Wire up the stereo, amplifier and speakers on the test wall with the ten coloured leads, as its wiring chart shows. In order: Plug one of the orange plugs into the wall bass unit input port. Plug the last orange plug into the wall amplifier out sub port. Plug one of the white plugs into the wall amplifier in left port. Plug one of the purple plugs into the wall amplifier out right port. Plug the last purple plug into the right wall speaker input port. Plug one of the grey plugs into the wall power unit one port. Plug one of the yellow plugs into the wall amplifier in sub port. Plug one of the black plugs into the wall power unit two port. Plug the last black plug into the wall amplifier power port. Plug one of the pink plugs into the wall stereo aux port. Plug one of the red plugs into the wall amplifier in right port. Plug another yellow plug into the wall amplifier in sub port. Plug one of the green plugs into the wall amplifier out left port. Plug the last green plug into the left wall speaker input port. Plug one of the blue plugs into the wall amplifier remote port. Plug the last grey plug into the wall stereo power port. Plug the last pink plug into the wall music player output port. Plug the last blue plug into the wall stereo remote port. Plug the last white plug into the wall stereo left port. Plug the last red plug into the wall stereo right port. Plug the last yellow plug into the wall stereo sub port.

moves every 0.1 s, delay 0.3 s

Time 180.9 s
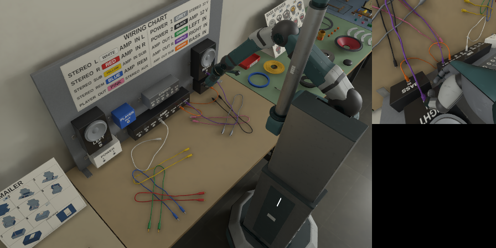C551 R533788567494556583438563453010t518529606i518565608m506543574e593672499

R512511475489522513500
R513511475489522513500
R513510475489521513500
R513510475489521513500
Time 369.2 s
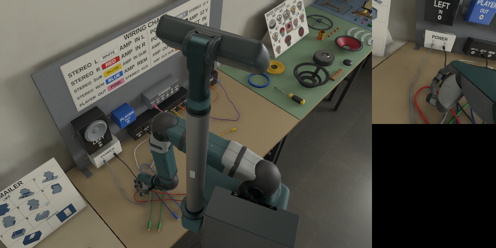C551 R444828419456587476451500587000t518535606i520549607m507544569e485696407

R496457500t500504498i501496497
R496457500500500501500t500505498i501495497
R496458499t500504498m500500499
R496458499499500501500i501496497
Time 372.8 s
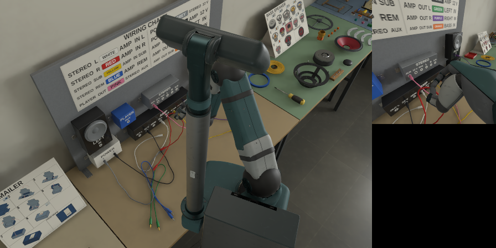C551 R490772486433571520528500596000t518535607i520548608m507545564e532653424

R538521500500508500500
R539521500500508500500m500500501
R539521500500508500500
R539520500500508500500
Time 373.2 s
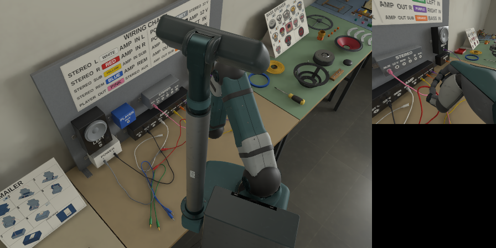C551 R505783486435571527539500592000t518535607i520548608m507545565e535661433

R539520500500509500500
R539521500500509500500
R538521500500509499500
R538522500500509499500
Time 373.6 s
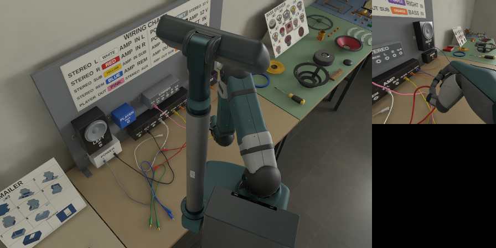C551 R522793486438571535550500587000t518535607i520548607m507545566e542670440

R535525500500508500500
R531529501500507500500
R527533502500507500500
R525536502500506500500
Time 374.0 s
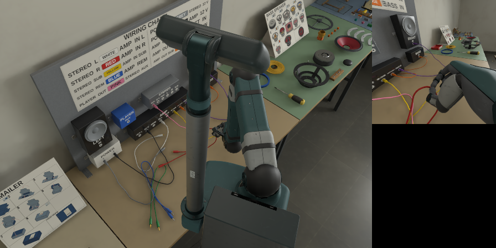C551 R538802486444571543561500579000t518535607i520548607m507545566e551679447

R523535501500505499500
R521531502500505499500t500505498m500500499
R519528501500504500500m500500498
R516524501500504500500
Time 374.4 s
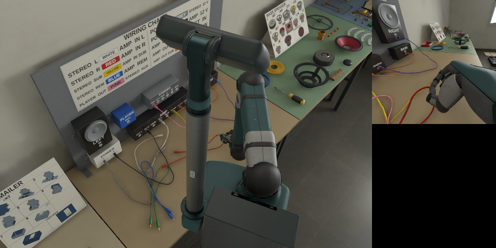C551 R550816487448571548569501573000t518535607i520548607m507545566e559694452

R513518501500503500500
R510513500500502500500t500504498
R506509500t500503498i500499498m500500501
Rt500497500i499507500m500499505
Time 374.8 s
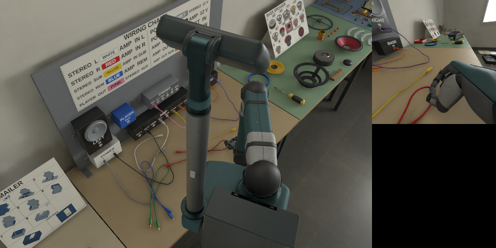C551 R557829488451570552573500568000t518536607i520548607m507545565e564707454

R502501500500500500500t500492500i498517500m500498508
Rt500490500i498518501m499500505
R501499500500500500500m499501504
Ri499506500m500501503
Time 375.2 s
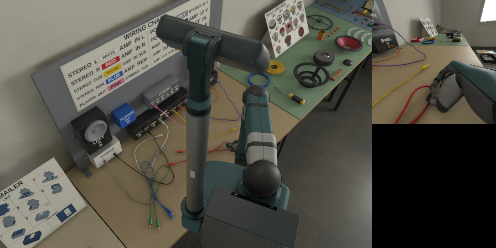C551 R560833488453571553574500567000t518536606i519550607m507544566e566711454

R500500500m500500503
hold
R499499500
R500497500t499499500
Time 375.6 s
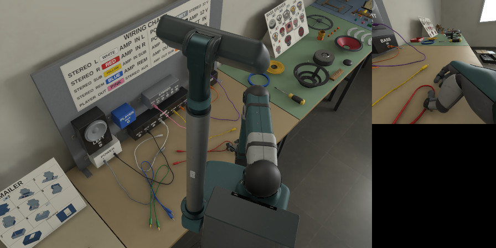C551 R560833488453571553575500567015t518526606i517568608m506544573e567711454

R500492500
R500487500
R500480500
R500472500
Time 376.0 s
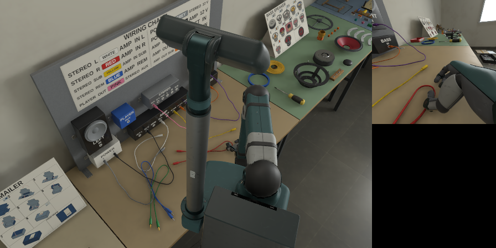C551 R560832488453571553574500567016t518526606i517569608m506544574e566711454

R500475500
R500487500
hold
hold
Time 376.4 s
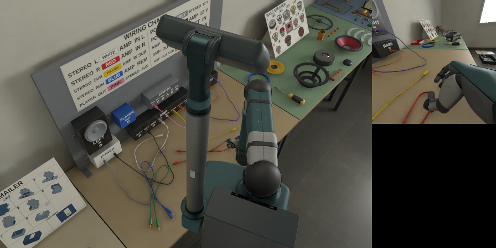C551 R560824488453571553574500567016t517525606i517569608m506544574e566702453

hold
hold
R500491500t500501500i500499500
R500481500t500503499i500497499m500500498
R500477500t500501500i500499500m500499500
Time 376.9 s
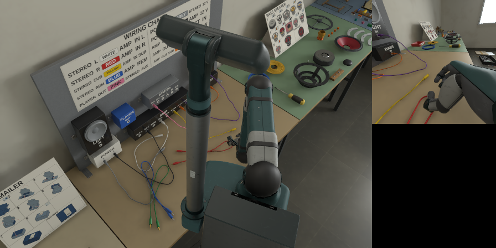C551 R560821488453571553574500567016t517525606i517569608m506544574e566698453

R500479500t500503499i500497499m500500499
R500488500t501500500i500499500m500500501
R500496500t500502499i500497499m500500499
Rt500499500i500499500m500500501
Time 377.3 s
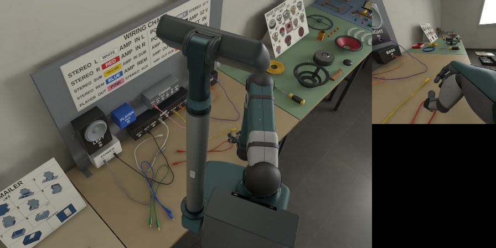C551 R560814488453571553575500567013t517527606i517567607m506543573e566692451

Rt500502500i500497500m500500499
Rt500500501i500500501m500500501
Rt500503500i500497500m500500499 B500500492
Rt500500501i500501501m500500501 B500500477
Ri500501500 B500500460
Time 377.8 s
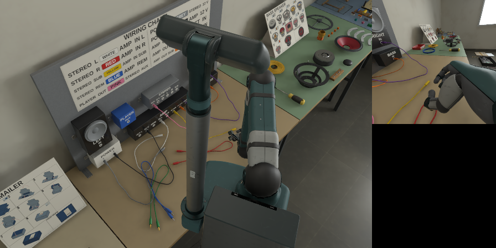C551 R560811488453571553575500567011t517528606i518565607m506543573e566688450

R501500500 B500500447
R501500500 B500500437
B500500432
R501500499 B500500432
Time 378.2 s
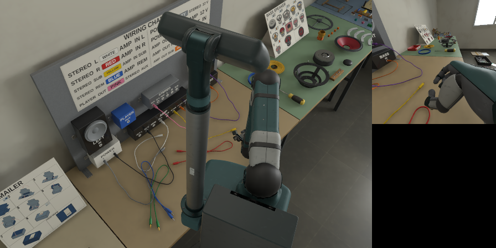C551 R569811488456571556579500562010t517529607i518565608m506543574e572688449

R501500499500500500500 B500500436
B500500444
R500500500 B500500456
R499500500 B500500471
